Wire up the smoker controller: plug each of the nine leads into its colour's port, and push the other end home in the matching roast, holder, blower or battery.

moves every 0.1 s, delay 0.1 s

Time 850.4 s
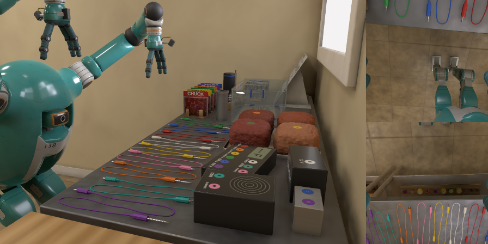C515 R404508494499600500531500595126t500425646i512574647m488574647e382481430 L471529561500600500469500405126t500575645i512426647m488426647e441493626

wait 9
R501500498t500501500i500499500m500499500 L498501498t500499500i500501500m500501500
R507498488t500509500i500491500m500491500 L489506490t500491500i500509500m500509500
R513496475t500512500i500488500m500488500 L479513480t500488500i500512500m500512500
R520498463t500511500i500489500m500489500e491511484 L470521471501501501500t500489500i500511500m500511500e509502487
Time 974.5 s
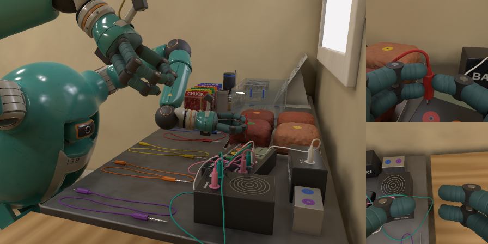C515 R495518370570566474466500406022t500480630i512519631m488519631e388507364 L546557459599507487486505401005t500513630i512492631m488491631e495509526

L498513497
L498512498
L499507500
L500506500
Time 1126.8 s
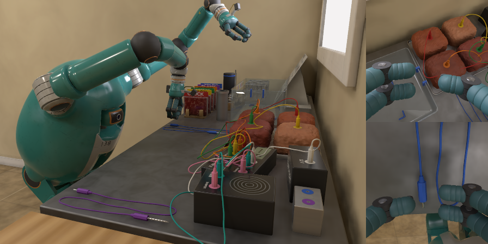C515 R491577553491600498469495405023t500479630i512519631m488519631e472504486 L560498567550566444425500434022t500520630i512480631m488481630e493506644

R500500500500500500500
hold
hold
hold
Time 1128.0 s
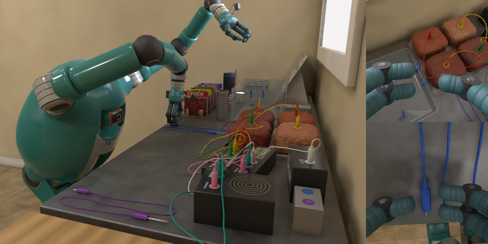C515 R491583554492600497469494405023t500479630i512519631m488519631e473506487 L560498567550566444425500434022t500520630i512480631m488481630e493506644

R501504500
R501504500
R500504500
R500505500
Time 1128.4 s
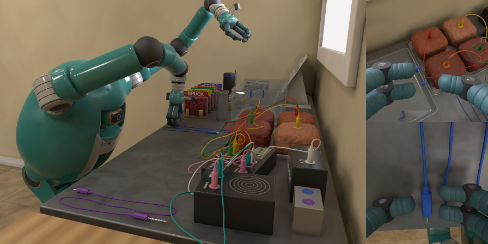C515 R491585555492600497469495405023t500479630i512519631m488519631e473507487 L560498567550566444425500434022t500520630i512480631m488481630e493506644

R500505500
R500504500
R500504500
R500500500
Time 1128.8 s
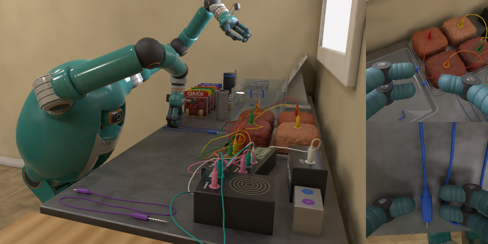C515 R491587554492600497469495405022t500479630i512519630m488519631e474508487 L560498566550566444425500434022t500520630i512480631m488481630e493506644

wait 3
Ri500499500
hold
Rm500499500
Rt500505500i500495500m500495500
hold
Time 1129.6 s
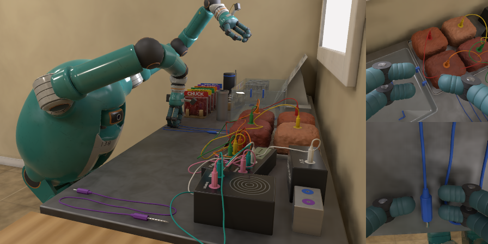C515 R491587554492600497469494405022t500480630i512519630m488519631e474508487 L560498567550566444425500434022t500520630i512480631m488481630e493506644

R499501500i500495500m500495500
Rt500504500i500495500m500495500
Ri500496501m500495500
Rt500503500i500496501m500495500
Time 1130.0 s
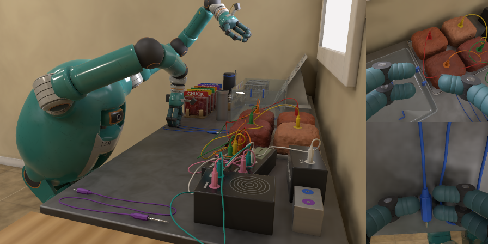C515 R490587554492600497469495405011t500485630i512513630m488513631e474508487 L560498566550566444425500434022t500520630i512480631m488481630e493506644

Rt500504500i500496501m500495500
Rt500499499i500495500m500500499
Rt500500499i500499500m500499499
Rt500509494i500493496m500492495
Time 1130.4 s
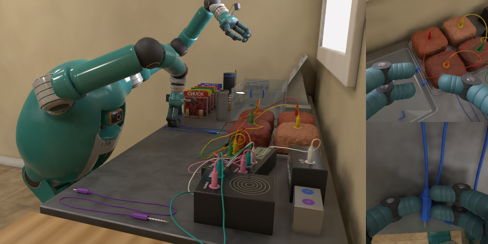C515 R490587554492600497469494405007t500486630i512510631m488510631e474508487 L560498566550566444425500434022t500520630i512480631m488481630e493506644

Rt500518489i500488492m500486492
Rt500521485i500484490m500482489
Rm500483490
hold
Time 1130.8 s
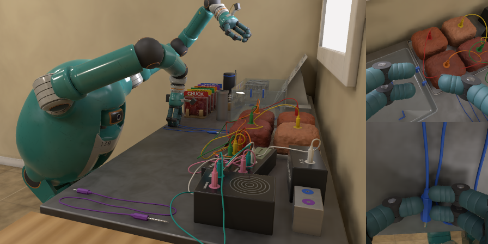C515 R490587554492600497469494405003t500489629i512509630m488509630e474508487 L560498567550566444425500434022t500520630i512480631m488481630e493506644

hold
Rt500519486i500484490
hold
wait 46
R502486494
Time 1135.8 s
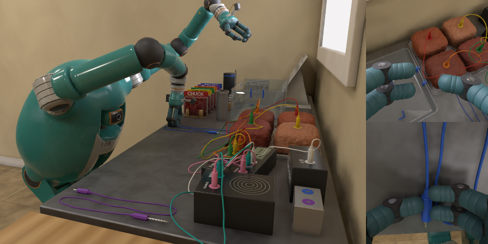C515 R490587554492600497469494405003t500489629i512509630m488509630e474508487 L560498566550566444425500434022t500520630i512480631m488481630e493506644

R504471486
R506463472
R509463459
R512466448
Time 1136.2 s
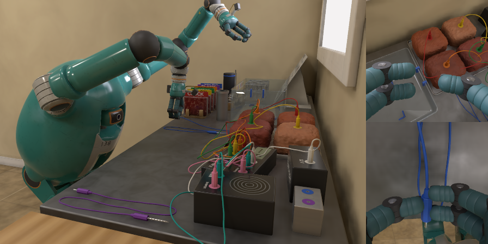C515 R493574545492600497469495405003t500489629i512509630m488509630e471503481 L560498567550566444425500434022t500520630i512480631m488481630e493506644

R513469443502499500500
R514475442509497499500e479497442
R513480443515494497500
R511484447519492494500
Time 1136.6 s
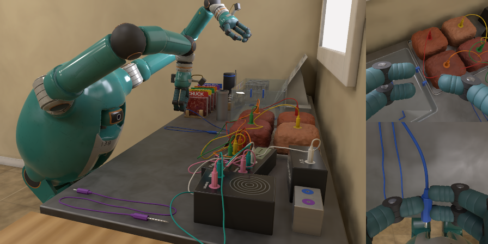C515 R499562521493600506472504404003t500489629i512509631m488509630e464499458 L560498567550566444425500434022t500520630i512480631m488481630e493506644

R510487452521491491500
R510490456521491488500
R509492458520492484500
R508493460518494481500
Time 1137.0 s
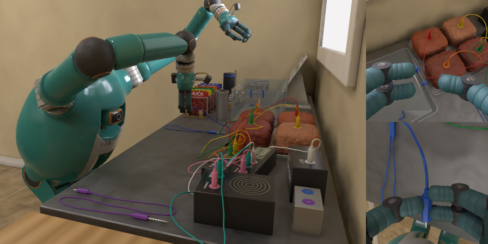C515 R503557503503594534486534407003t500489629i512509631m488509630e449508430 L560498566550566444425500434022t500520630i512480631m488481630e493506644

R507494462516495479500e452519464
R507495463513497476500
R507496464511498474500
R507497465507500473500
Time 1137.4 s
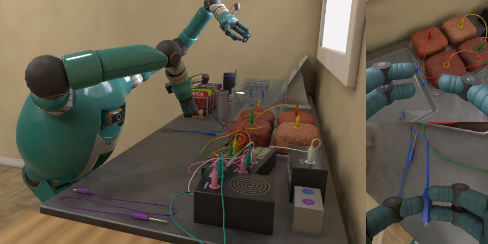C515 R508554485531575558511558419003t500489629i512509631m488509630e429517413 L560498567550566444425500434022t500520630i512480631m488481630e493506644

R507498466504502472500
R507499466501504472500
R507499466498505473500
R507499466495507474500
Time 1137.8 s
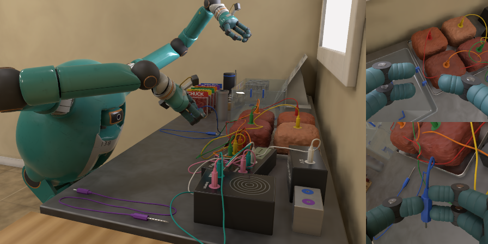C515 R511552471557555561530555422003t500489629i512509631m488509630e409523406 L560498567550566444425500434022t500520630i512480631m488481630e493506644

R508500466492508474500
R509502465490509475500
R510503464489511477500
R511504463488511480500
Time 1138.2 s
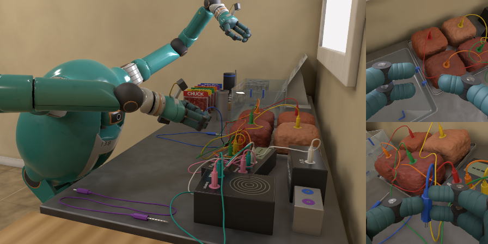C515 R516552454583531546538529412003t500489629i512509631m488509630e397524405 L560498567550566444425500434022t500520630i512480631m488481630e493506644

R512505463487511482500
R514509461488511484500e502518497
R516512462488510486500e505523496
R517517469490509490500e511521497
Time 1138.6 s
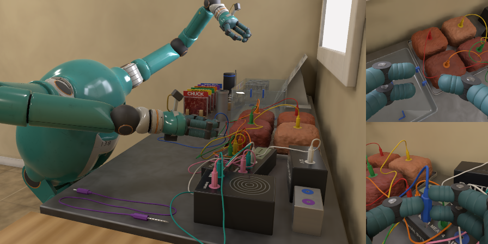C515 R521554439594516529529505404003t500489629i512509631m488509630e395528405 L560498567550566444425500434022t500520630i512480631m488481630e493506644

R518518481493506493500
R512514491496504497500
R504506497499502499500
hold
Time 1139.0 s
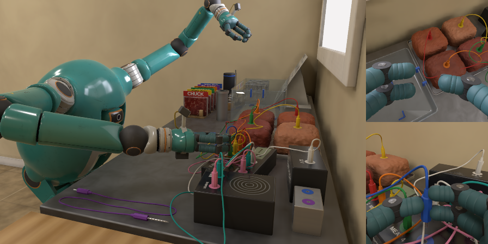C515 R528561430598508518519491402003t500489629i512509631m488509630e400537404 L561498566550566444425500434022t500520630i512480631m488481630e493507644

hold
hold
hold
hold
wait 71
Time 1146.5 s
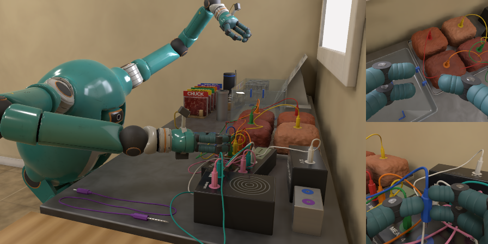C515 R528561430598507518519491402003t500489629i512509631m488509630e400537404 L560498567550566444425500434022t500520630i512480631m488481630e493506644

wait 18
R498504499
R495508498501500499500
R494510497
R495510497501500499500
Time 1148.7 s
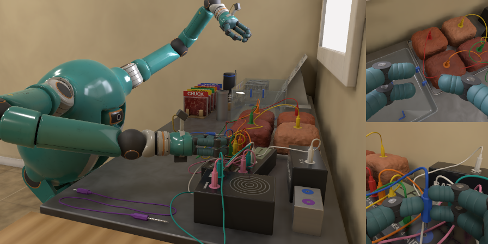C515 R527563429598507518519492402003t500489629i512509631m488509630e399538404 L560498567550566444425500434022t500520630i512480631m488481630e493506644

R498508498
R500506499
R500503500
R500502501
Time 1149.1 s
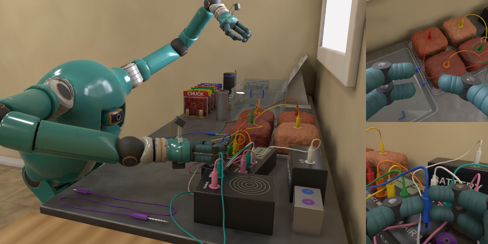C515 R526566428598506518519492402003t500489629i512509631m488509630e399540404 L560498567550566444425500434022t500520630i512480631m488481630e493506644

R501502504
R501502508
R501502511
R502502511t500519486i500483489m500481489
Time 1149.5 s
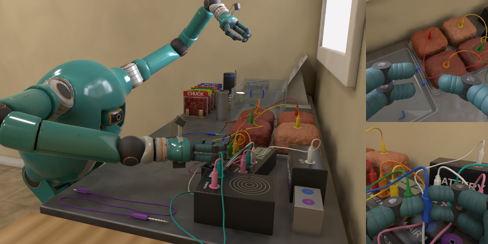C515 R526566430598505518519492402003t500489629i512509631m488510630e399540404 L560498566550566444425500434022t500520630i512480631m488481630e493506644

R502502511
R501502511
R501502512
R502502512
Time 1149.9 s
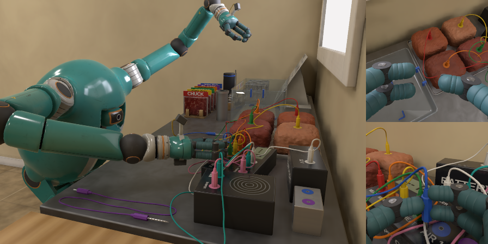C515 R527566435598505518519492402003t500489629i512509631m488510631e401540404 L560498566550566444425500434022t500520630i512480631m488481630e493506644

R502502512
R501503511
R501503507
R501501503
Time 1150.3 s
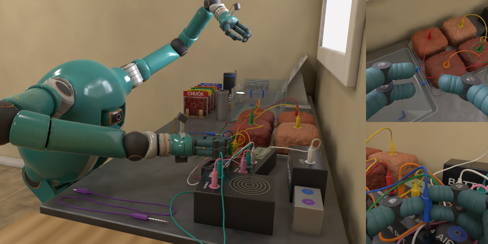C515 R527566439598505518519492402003t500489629i512509631m488510631e403540404 L560498567550566444425500434022t500520630i512480631m488481630e493506644

R500496500
R500491497
R500488489
R500490483
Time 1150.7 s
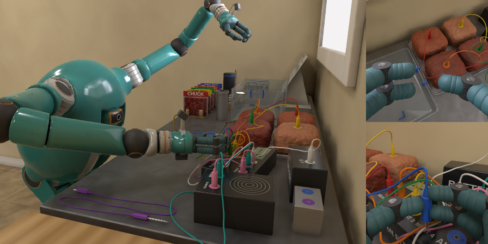C515 R528564438598506519519492402003t500489629i512509631m488509631e403538404 L560498567550566444425500434022t500520630i512480631m488481630e493507644

R500494480
R500498481
R499500489
hold
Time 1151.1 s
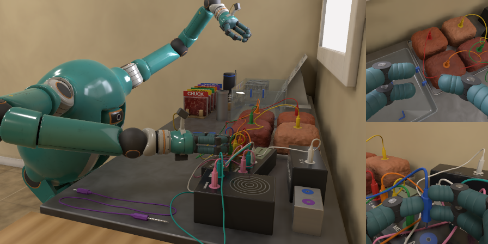C515 R528562430598506518519492402003t500489629i512509631m488509631e400538404 L560498566550566444425500434022t500520630i512480631m488481630e493506644

hold
hold
hold
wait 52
R501505499
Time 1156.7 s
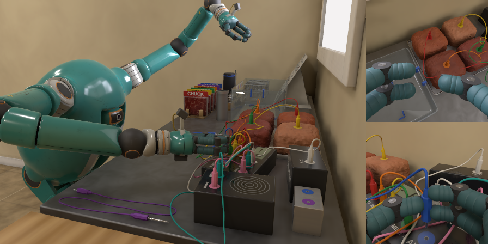C515 R527562430598506518519492402003t500489629i512509631m488509631e399538404 L560498567550566444425500434022t500520630i512480631m488481630e493506644

R501510499
R500509500
R500507500
R500506500
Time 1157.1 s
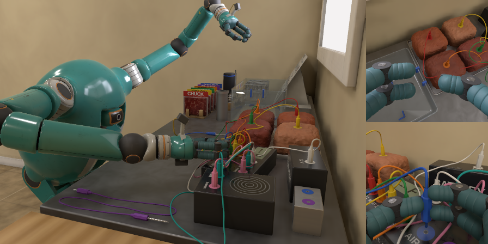C515 R528565430598506518519492402003t500489629i512509631m488509631e400541404 L560498566550566444425500434022t500520630i512480631m488481630e493506644

R500506500
R500506500
R500506500
R500505500
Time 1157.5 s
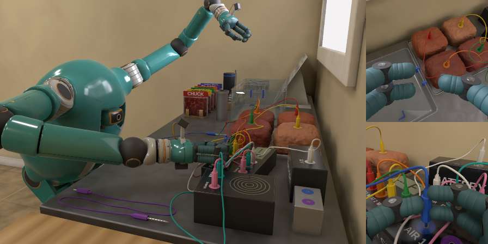C515 R527567430598506518519492402003t500489629i512508631m488509631e400542404 L560498567550566444425500434022t500520630i512480631m488481630e493506644

hold
hold
hold
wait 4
R500505500
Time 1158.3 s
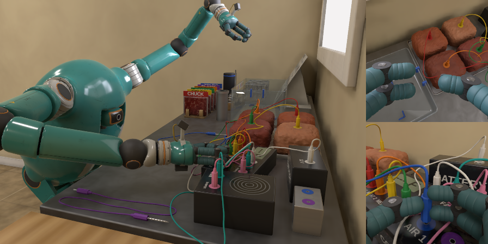C515 R527568430598506518519492402003t500489629i512508631m488509631e400543404 L560498567550566444425500434022t500520630i512480631m488481630e493506644

R500510500500500501500
R500514499500500502500
R499516499500500502500
R499519499500500503500
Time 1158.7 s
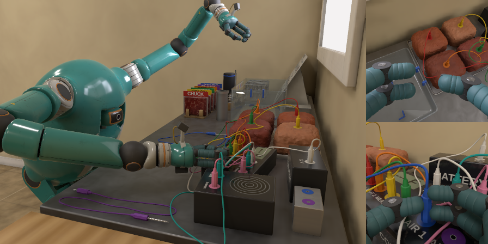C515 R527570430598506518519492402003t500489629i512509631m488509631e400544404 L560497567550566444425500434022t500520630i512480631m488481630e493506644

R499523499
R499524499
hold
R499518499
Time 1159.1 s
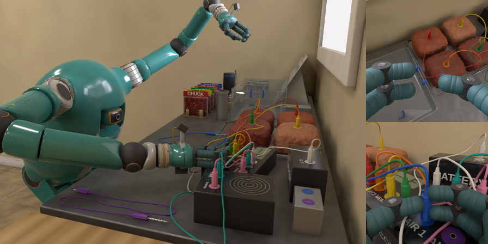C515 R527570430598505518518492402003t500489629i512509631m488509631e400545404 L560497567550566444425500434022t500520630i512480631m488481630e493506644

R500513500501499503500
R500507500501500501500
R501503500501500500500
R501502500
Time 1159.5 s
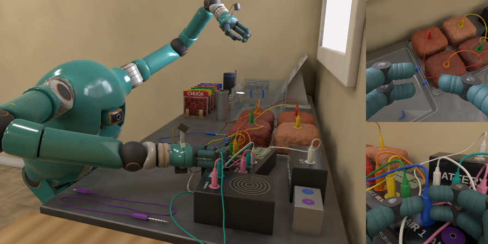C515 R527570430598506518519493402003t500489629i512509631m488509631e400544404 L560498567550566444425500434022t500520630i512480631m488481630e493507644

R501502500
hold
hold
R500500500
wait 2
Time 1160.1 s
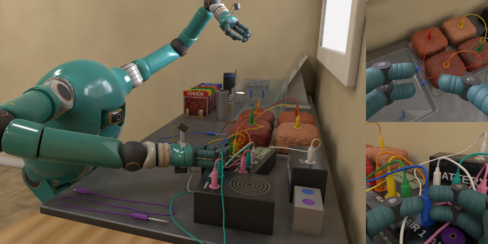C515 R527570430598506519519493402003t500489629i512509631m488509631e400544404 L560498567550566444425500434022t500520630i512480631m488481630e493506644

hold
Rt500519486i500484489m500482489
Rt500511492i500492493m500491494
Rt500498499i500504498m500503498
Rt500491502i500510500m500510500
Rt500490502i500511500m500511500
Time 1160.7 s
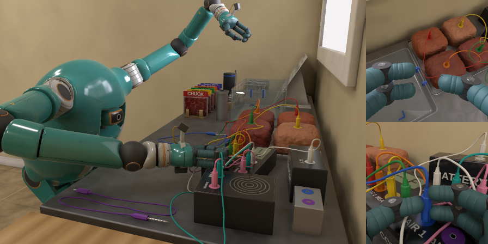C515 R527570430598506519519493402004t500488629i512510631m488510630e400544404 L560498567550566444425500434022t500520630i512480631m488481630e493506644

Rt500490502m500510501
Rt500497499i500504500m500504500
Ri500501500m500501500
R497500499i500499500m500499500
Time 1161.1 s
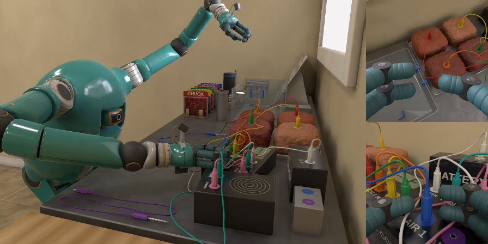C515 R527570430598506519519493402025t500478630i512520631m488521631e400544404 L560498567550566444425500434022t500520630i512480631m488481630e493506644

R490498499t500501500
R482492497m500499500
R474480495
R469473496
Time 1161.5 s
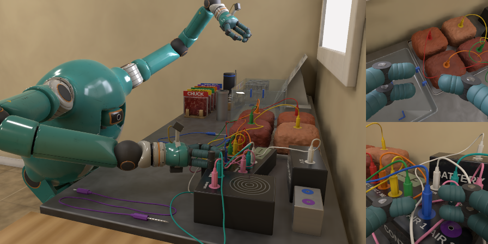C515 R523568429598506518519493402022t500480629i512519631m488520631e396541403 L561498566550566444425500434022t500520630i512480631m488481630e493506644

R471473497500500502500
R472477496500502506500
R468480494501504513500
R469483495502505517500
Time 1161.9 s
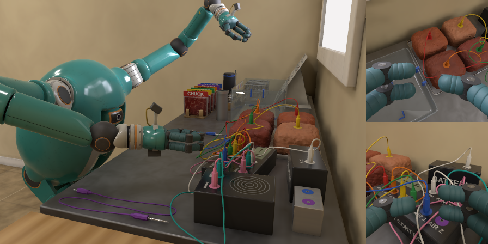C515 R510557426598510517517494402022t500480630i512519631m488519631e385519408 L560498566550566444425500434022t500520630i512480631m488481630e493506644

R477489496502505515500
R484495496501503512500
R487497496501503511500
R487496495501504511500e481505503
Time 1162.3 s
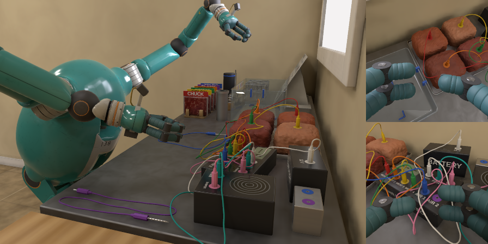C515 R499552424594532511512499401022t500480630i512519631m488519631e376501418 L560498567550566444425500434022t500520630i512480631m488481630e493506644

R484496496501505513500e478514499
R478496496502506519500e481508503
R472497494502508524500e487497508
R471498495503508527500e496493506
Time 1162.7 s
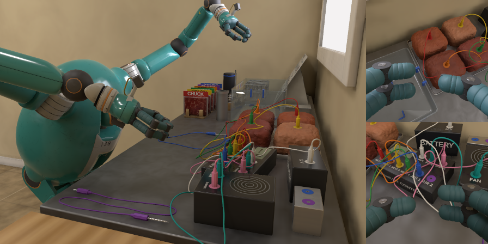C515 R491551421586551504503503400022t500480630i512519631m488519631e368503420 L560498566550566444425500434022t500520630i512480631m488481630e494507644

R472500494503508527500
R473502493503508527500
R474504493503508527500
R473506493503509527500
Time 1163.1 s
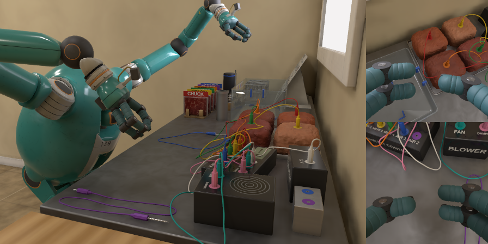C515 R478551418559581498489505401022t500480630i512519631m488519631e368500421 L560498567550566444425500434022t500520630i512480631m488481630e493506644

R472509492502509527500
R471512492502508527500
R468516491503508527500
R465522490502508525500
